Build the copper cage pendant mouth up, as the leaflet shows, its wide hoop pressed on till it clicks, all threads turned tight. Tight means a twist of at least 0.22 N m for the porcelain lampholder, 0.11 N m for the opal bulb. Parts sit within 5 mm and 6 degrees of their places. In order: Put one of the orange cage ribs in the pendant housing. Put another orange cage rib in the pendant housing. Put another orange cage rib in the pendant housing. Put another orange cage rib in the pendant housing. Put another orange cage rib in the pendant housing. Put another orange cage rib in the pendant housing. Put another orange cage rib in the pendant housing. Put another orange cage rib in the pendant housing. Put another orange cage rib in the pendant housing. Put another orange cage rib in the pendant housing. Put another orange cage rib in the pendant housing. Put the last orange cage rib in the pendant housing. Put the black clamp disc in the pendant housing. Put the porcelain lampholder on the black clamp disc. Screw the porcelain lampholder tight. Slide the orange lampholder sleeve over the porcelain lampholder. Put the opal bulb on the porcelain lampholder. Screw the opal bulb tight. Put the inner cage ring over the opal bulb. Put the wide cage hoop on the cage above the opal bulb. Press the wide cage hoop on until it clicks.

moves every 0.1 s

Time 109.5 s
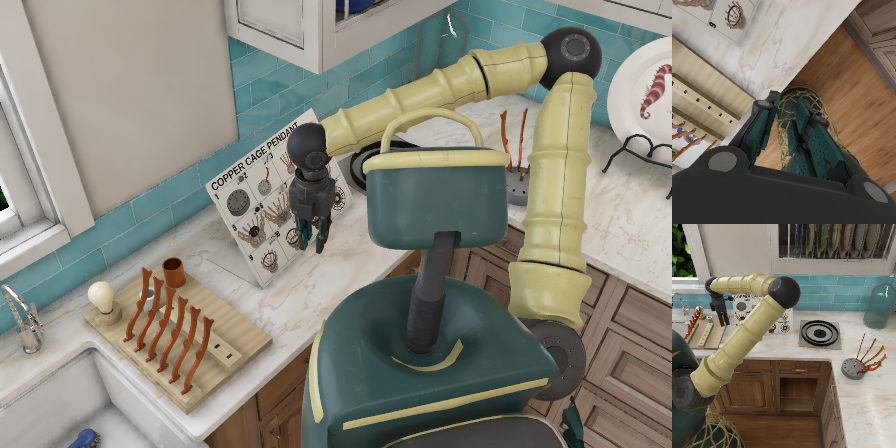C542 R491720476501600503596500472022e607629500

R449497457499506501500e439481491
R449498457499506501500e439483488
R450499458499506501500e440485485
R450501458499506501500e440487483
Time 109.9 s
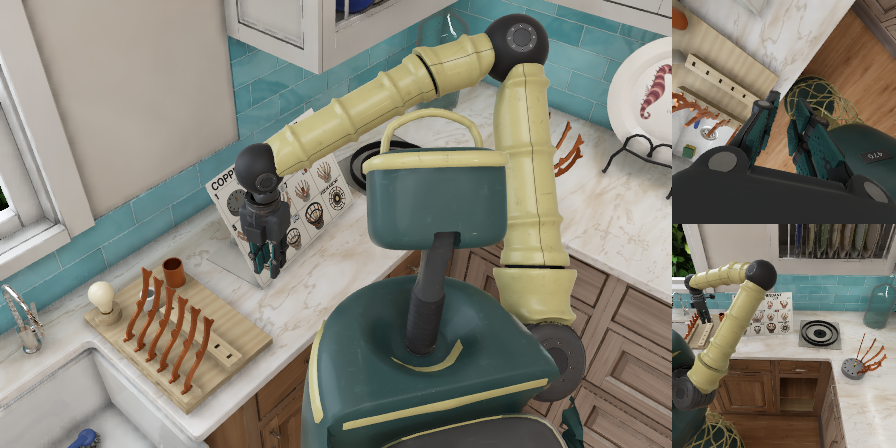C542 R471719457501600502593500464022e581622494

R449503458499507501500e440489480
R449504457499507501500e440492477
R449508458500508501500e440495476
R451513460500508502500e441498475
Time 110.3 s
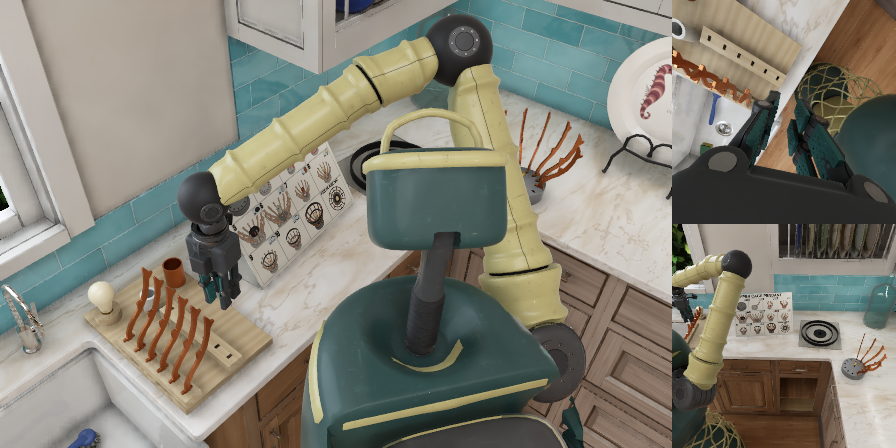C542 R452721441501600501589499455022e554618484

R454521463499509501500e444502474
R460530469499510501500e448506476
R470538478500510501500e455509481
R480541487500509502500e465509486
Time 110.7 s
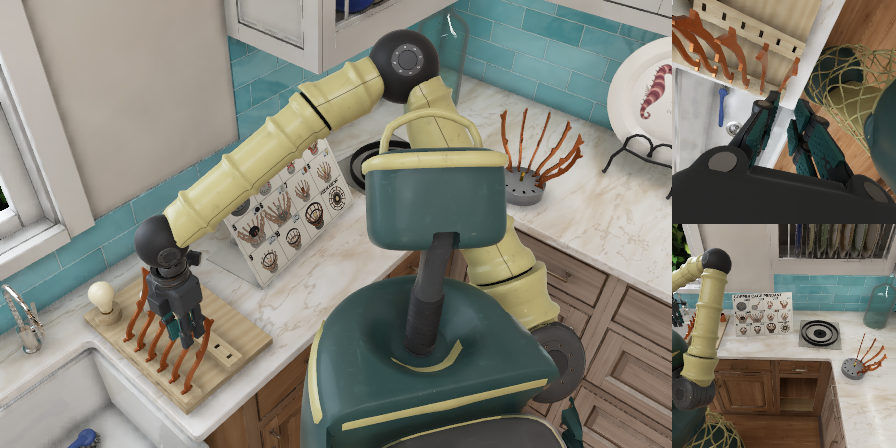C542 R435735426501600501581499442022e532620473

R489540496500507502500e475511494
R496533501500506501500e484516506
R499523503500504501500e492516512
R500513502499502501500e496512511
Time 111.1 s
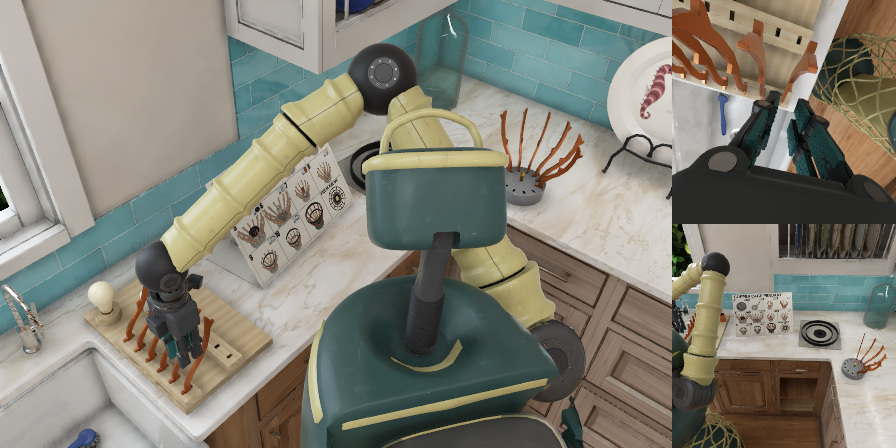C542 R433748427500600500577500436022e524626474

R500505501e499505505
Re500501501
hold
R500500500
hold
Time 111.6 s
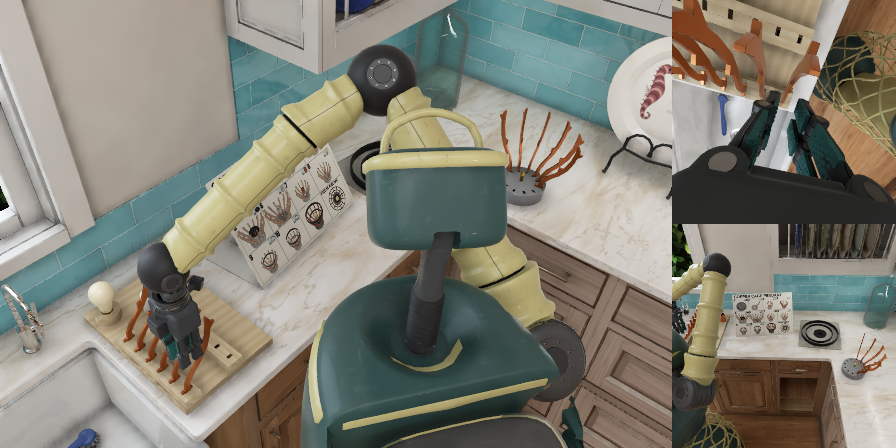C542 R433749427500600500577500436022e524628475

hold
R500501501
hold
hold
R500500499
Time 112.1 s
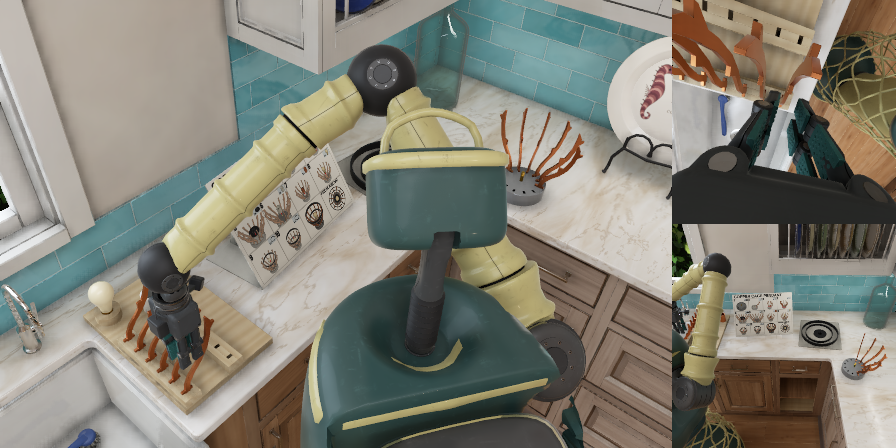C542 R433749427500600500577500436022e524628476

hold
hold
R503501503
R507504506500501500500e505501505
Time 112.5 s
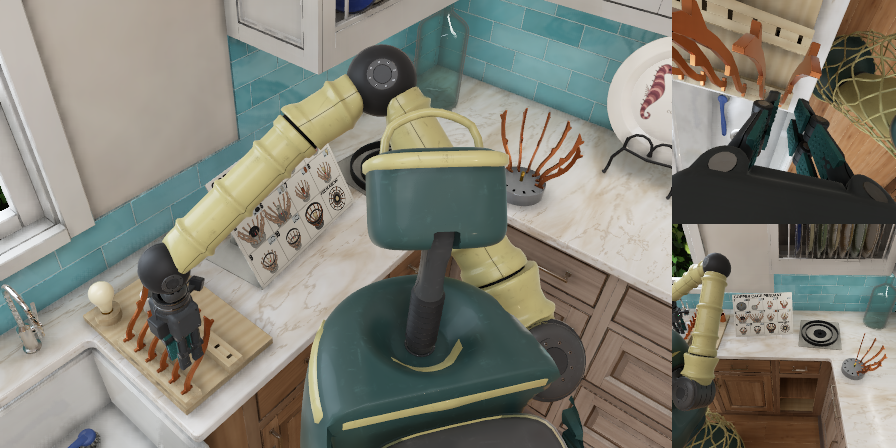C542 R434749427500600500577500436022e524628476

R511507511e508502509
R513510514500500501500e510502510
R511510513
R508507508
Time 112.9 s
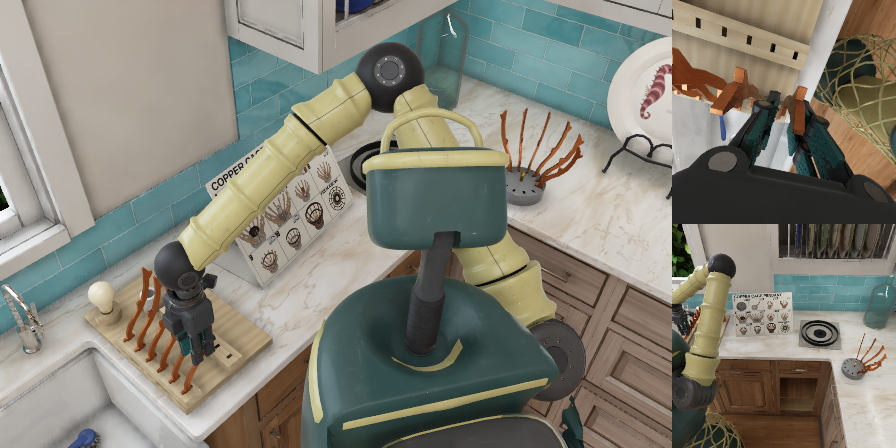C542 R438753432499600500576501435022e527628479

R504503504
R501501501
hold
R500500501500500500478
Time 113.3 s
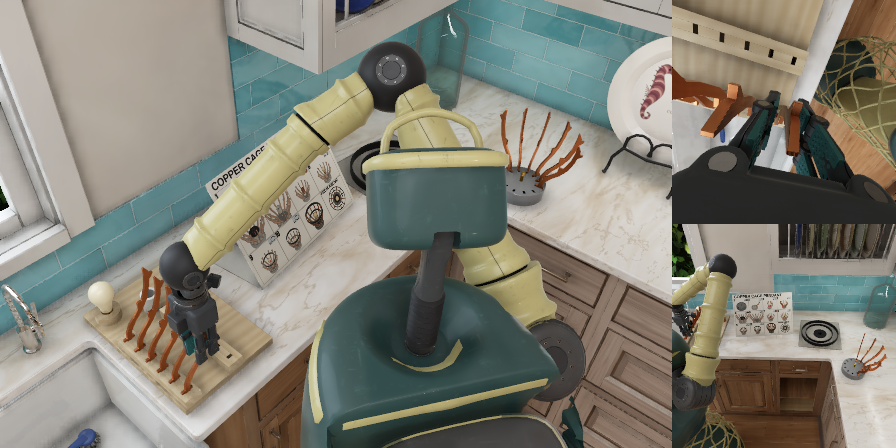C542 R439754433499600500576501435022e528628480

hold
hold
R500500499
hold
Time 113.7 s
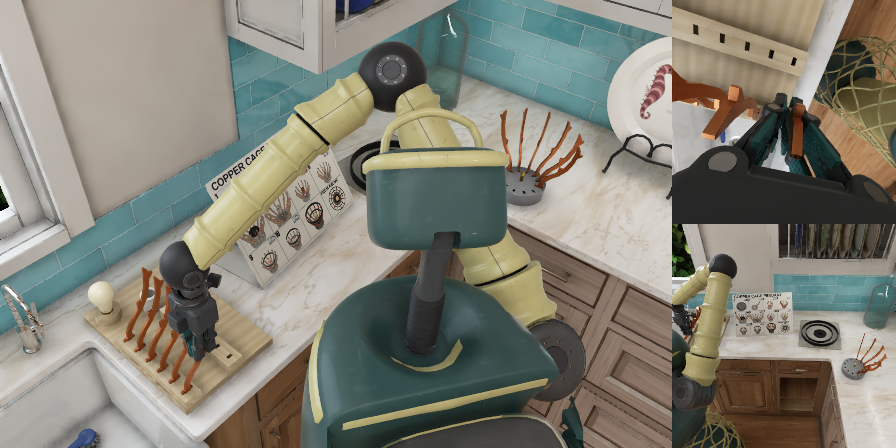C542 R439754434499600500576501435005e528628480

hold
hold
hold
R500493499
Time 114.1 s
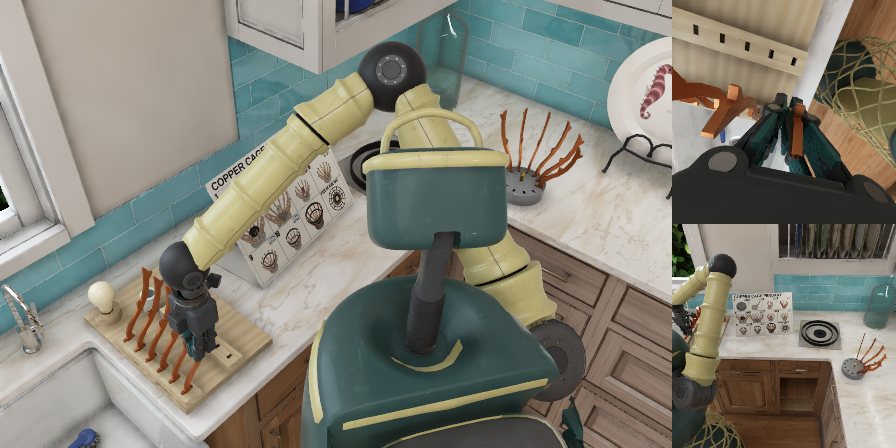C542 R439754434499600500576501435005e528628480

R500486499
R500477500e511495503
R500472500e514495504
R500476500e511495502
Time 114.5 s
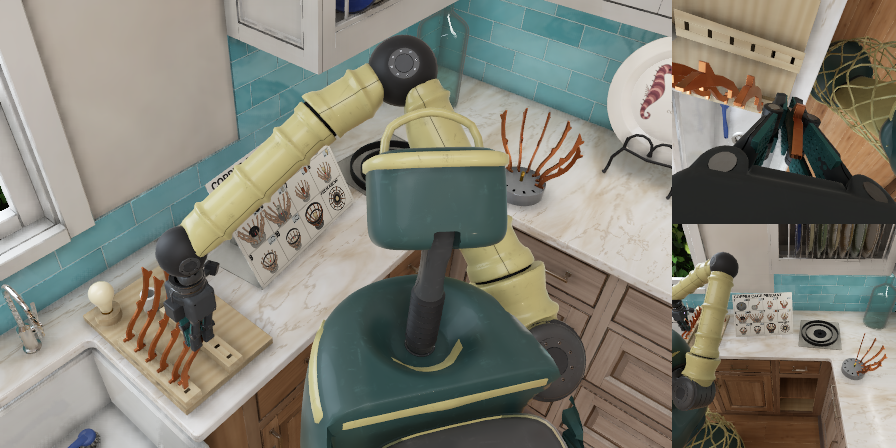C542 R439744433499600500576501435005e532625480

R500484500
R500493499
hold
R500500500
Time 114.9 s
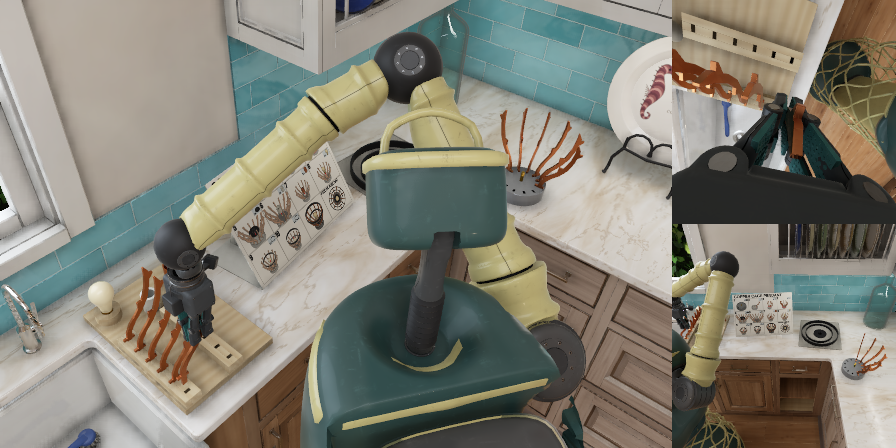C542 R439741433499600500576501435005e534624480

hold
R501500501
R506500502500502500500
R513499506500503500500
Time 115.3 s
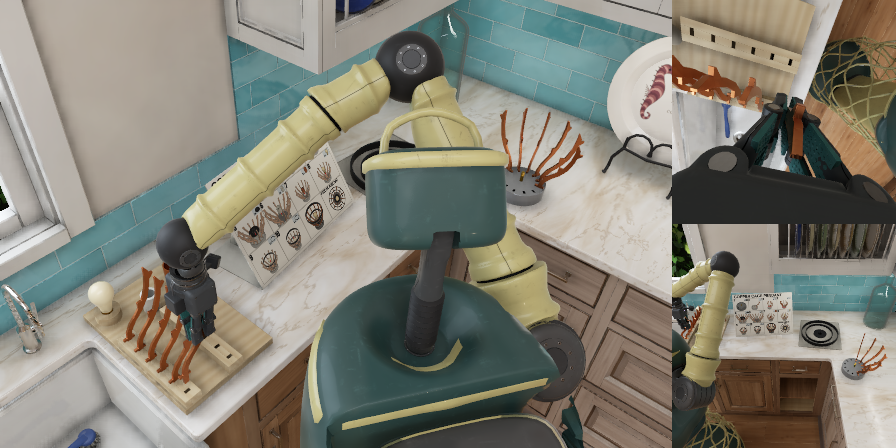C542 R441741434499600500575501434005e535624480

R525497513500506500500e521478487
R536497519500509500500e529461469
R546496525500511500500e536457464
R552496531500513499500e544469479
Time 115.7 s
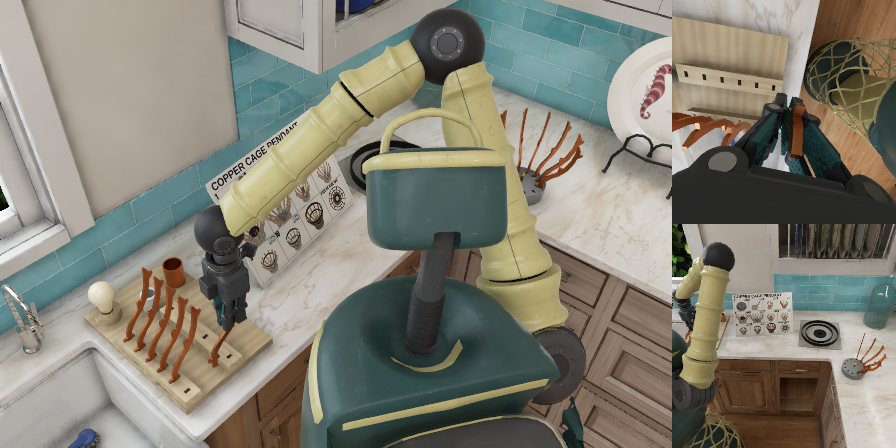C542 R457740444499600500565501424005e547610470

R555497537500514499500e549482496
R556499539500514499500e551489503
R556499537500514499500e551491502
R556499535501514498500e550493501
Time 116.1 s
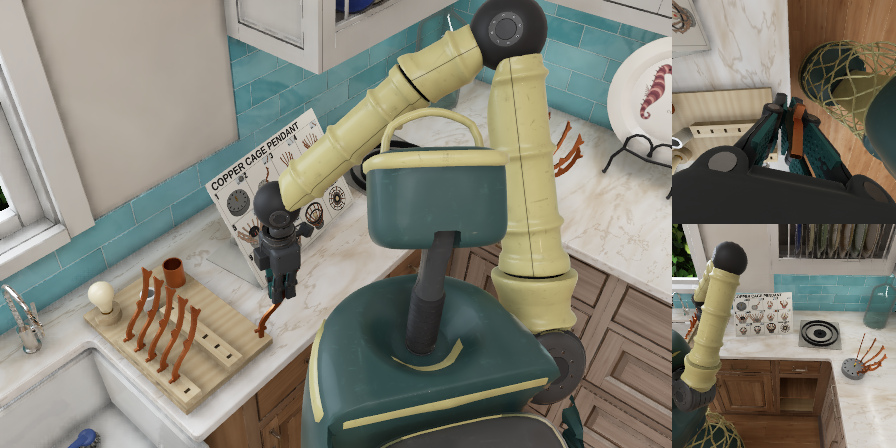C542 R481740460499600499548500412005e570604470

R556499536501514498500e550494499
R555500538501515499500e550496498
R555500538501515499500e549498497
R554499538501514498500e548500496
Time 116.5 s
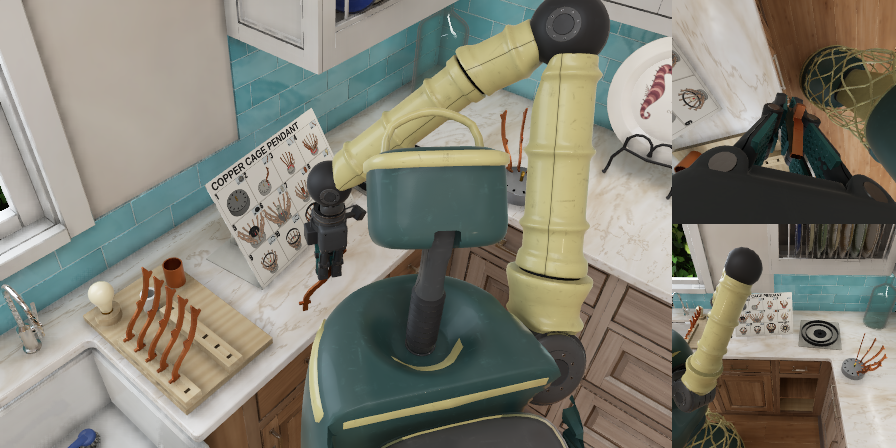C542 R505739477499600500527500404005e593602471

R555499537500514498500e547502494
R555500538500514498500e546503493
R555500538501514498500e544504493
R554500538501514498500e542505492
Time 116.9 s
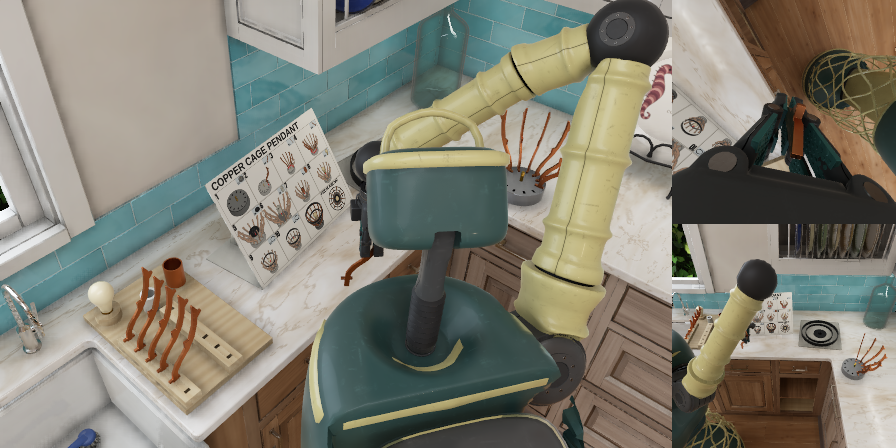C542 R528739494500600500507500400005e614604469

R554500538501514498500e540506491
R555500538501514498500e538507490
R555500539501515498500e536508490
R555500539500515498500e532509491
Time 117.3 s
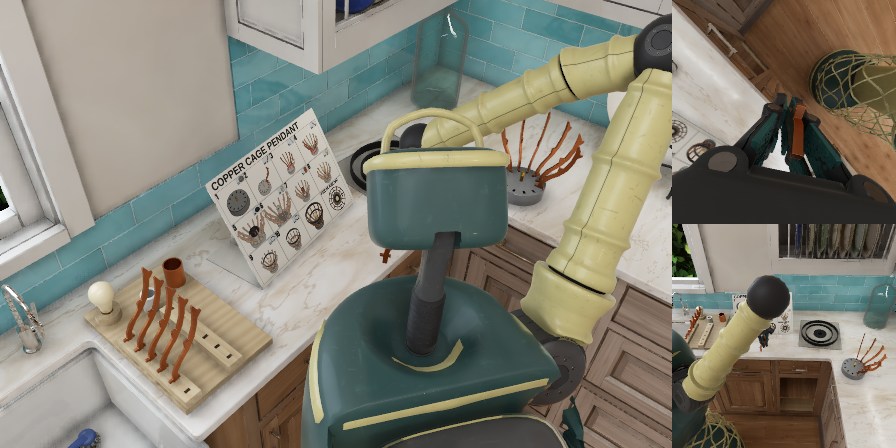C542 R551739511501600499485499401005e633608466

R555500539500514498500e530509492
R554500539501514498500e527510493
R555500539501515498500e524510494
R555500539500515498500e521510496
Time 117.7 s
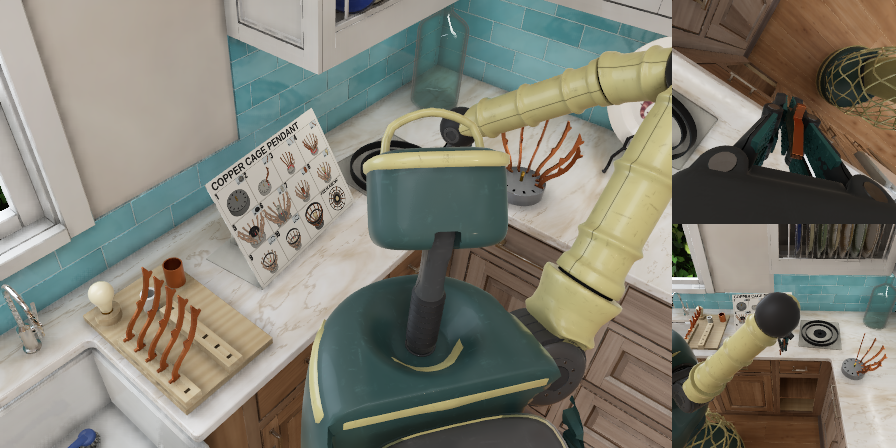C542 R574739528501600499464499407005e647614463

R555501539500514498500e519510498
R555501539500514498500e517511500
R555501539500514498500e508506501
R555501539500515498500e484491502
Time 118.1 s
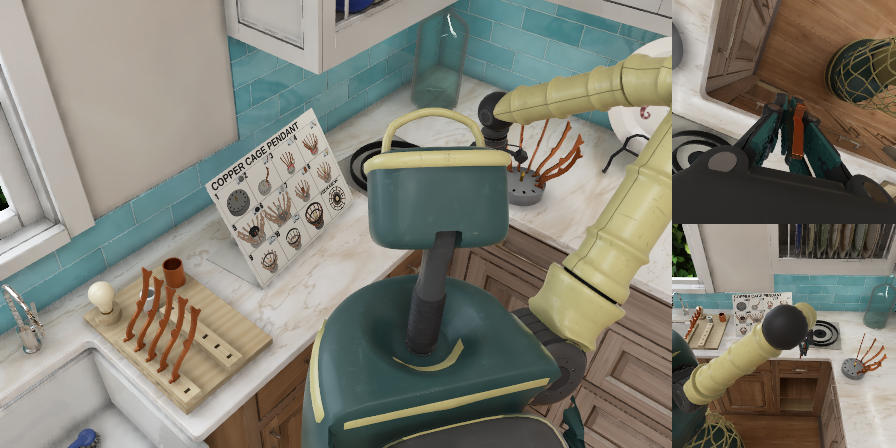C542 R598740545501600497445498416005e655618462

R555500538500515498500e464480506
R554499539501514497500e455480512
R555499539501514497500e460489518
R556501539501515498500
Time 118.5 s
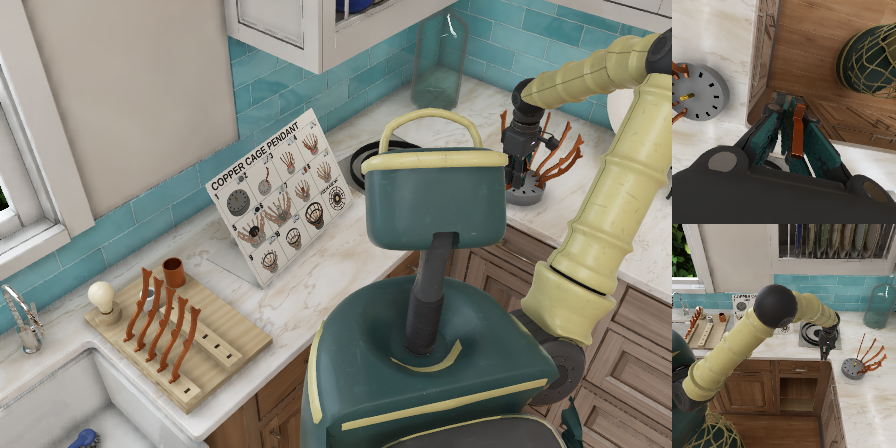C542 R621740561502600496428499430005e641612466

R556503540500515499500
R555504539500514499500e508522524
R549504536500513498500e510523523
R543504532501511498500
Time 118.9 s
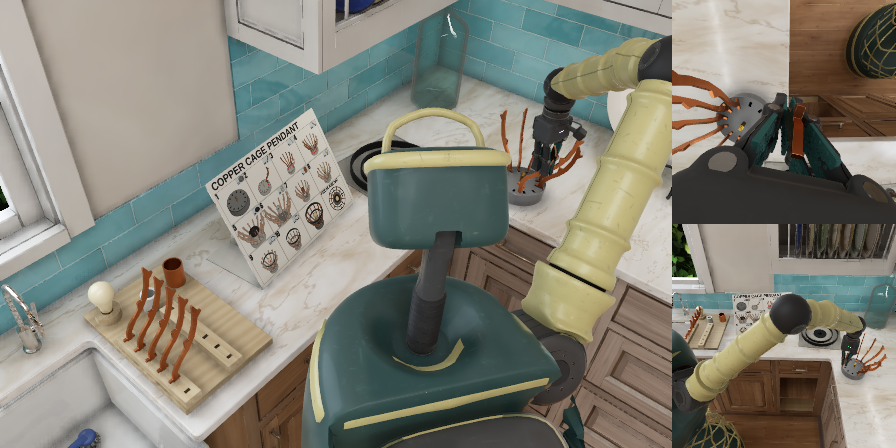C542 R643742578502600495415499447005e643621476

R535505525501509498500
R526507519500507499500
R515509512500504499500
R508509505501502499500e504508506
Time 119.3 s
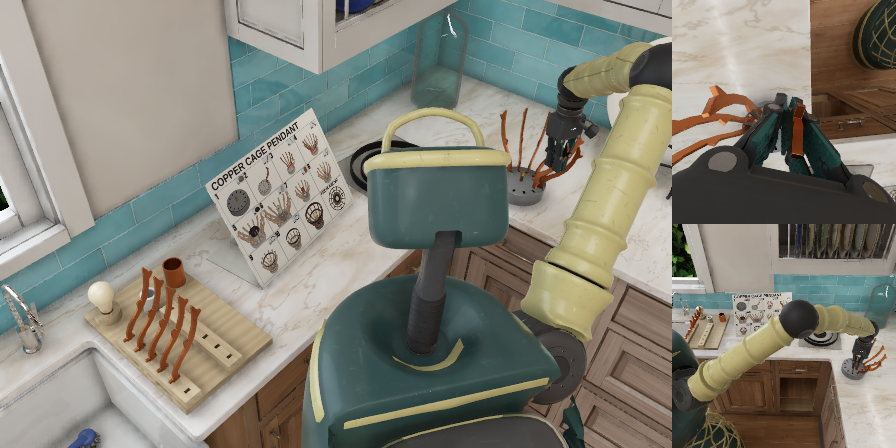C542 R653746585502600495411499454005e645628483

R502505502
R499500500
hold
hold
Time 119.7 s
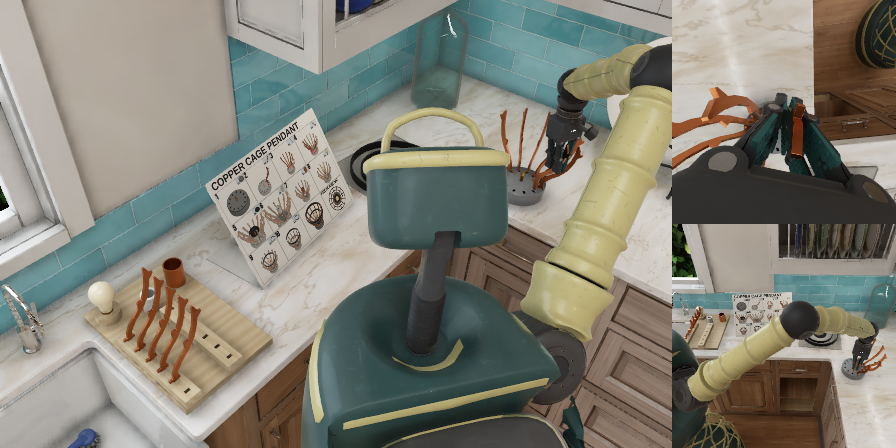C542 R653747586502600496411500455005e645629484

hold
hold
R499498499
hold
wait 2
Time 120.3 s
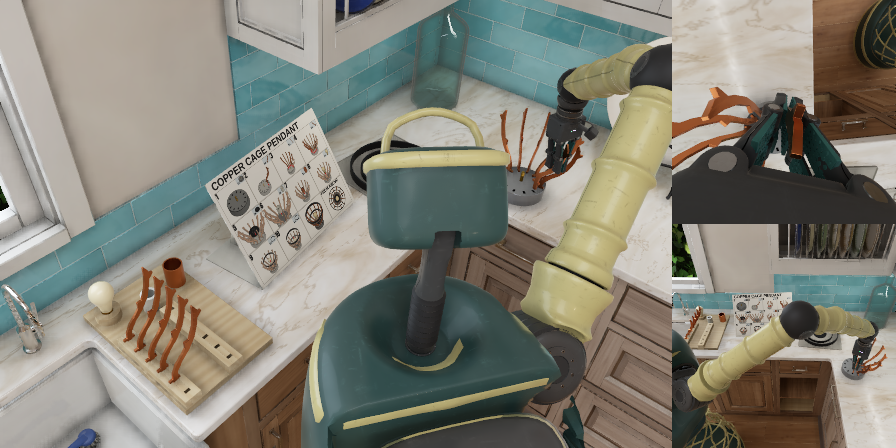C542 R653747585502600496411500455005e645629484

hold
R499501499
R498503499
R499504500
R499504500
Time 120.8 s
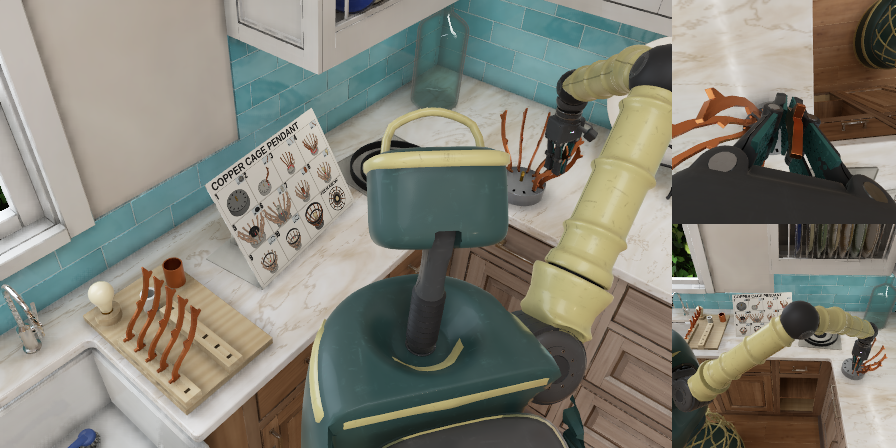C542 R653748585502600496411500455005e645629484

R499504500
R499504499
R499504499
R499504499
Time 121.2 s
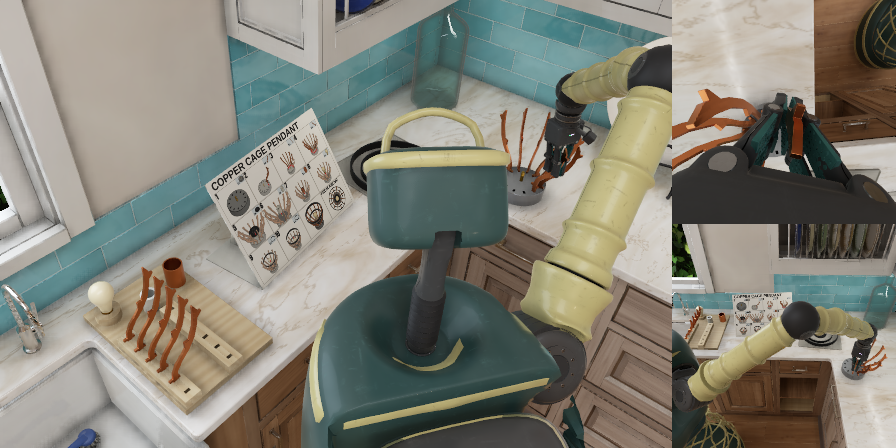C542 R653750585502600496411500455005e645630485

R500504499
R500504500
R499504500
R499504500
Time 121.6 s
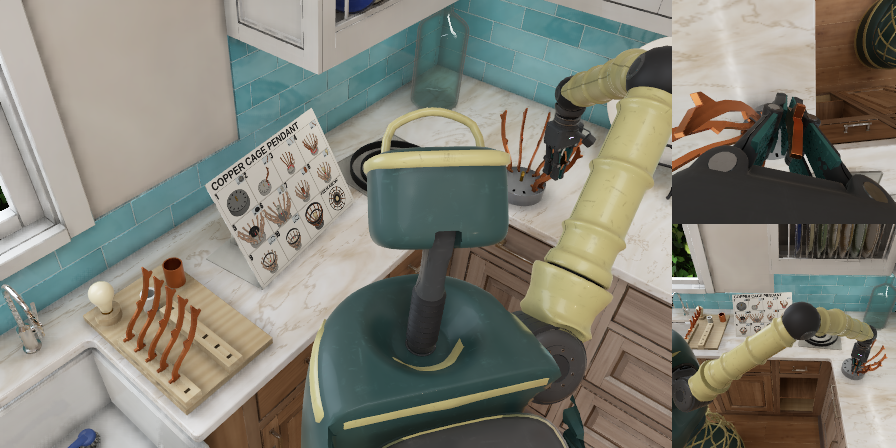C542 R653753585502600496411500455005e645631486

R499504499
R499504499
hold
hold
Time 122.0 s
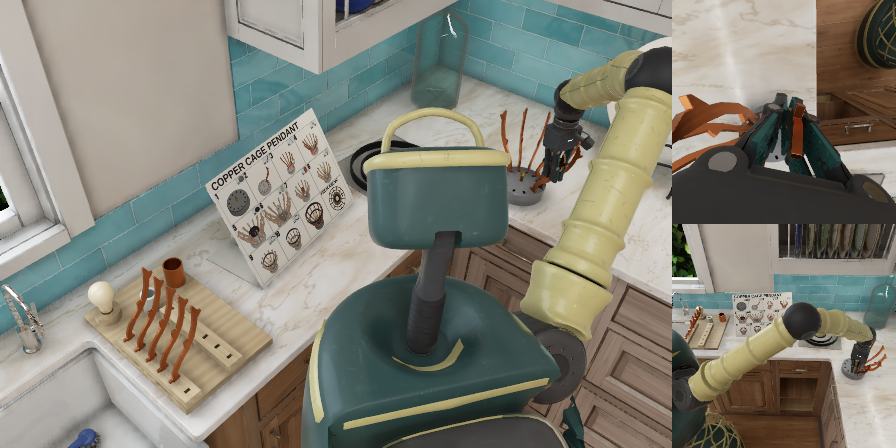C542 R653754585502600496411500455005e645631486

hold
R500499499500500500528
hold
hold
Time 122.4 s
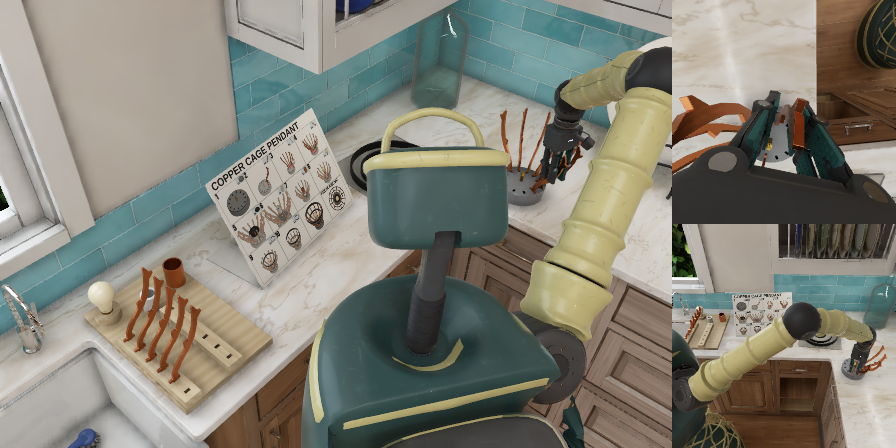C542 R653754585502600496411500455022e645631486

hold
hold
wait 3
R496496504500498500500e502503501
R492491509500495500500
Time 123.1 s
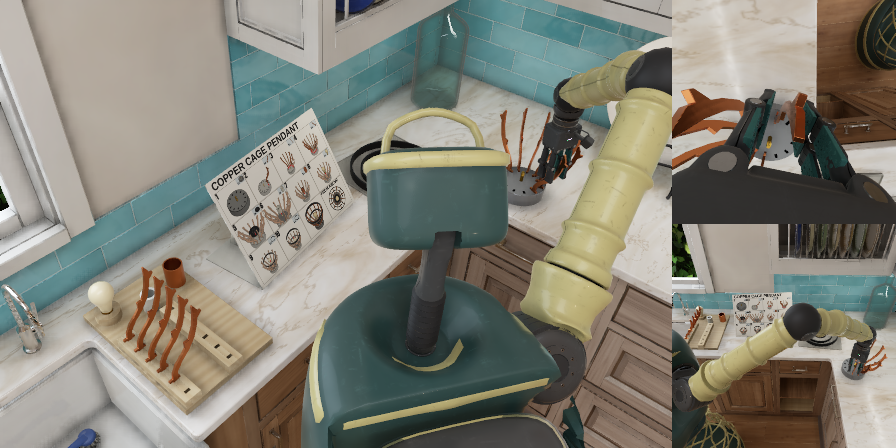C542 R652753587502600496412500453034e645632486

R485486514500491500500
R478482514500488500500
R467480507500486500500
R458479497500485500500e489485493
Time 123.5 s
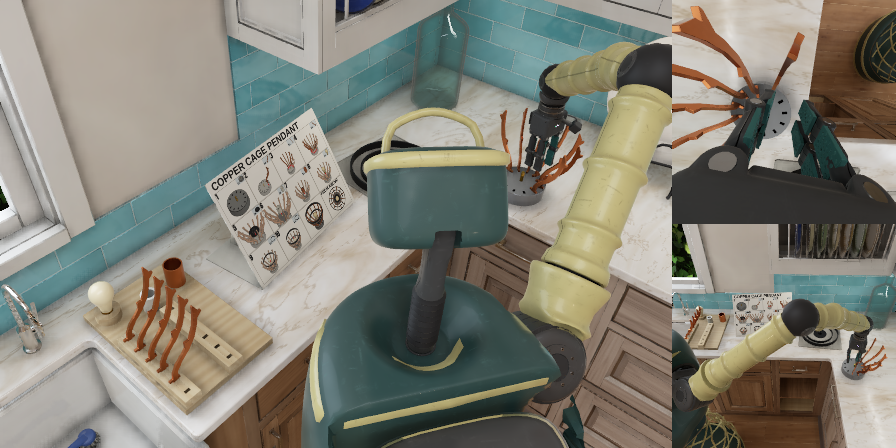C542 R641746591503600496422500437034e641631488

R448480485500485500500e489479486
R447483477500486500500e490478483
R465490484500491500500e502490487
R487496494e518506494
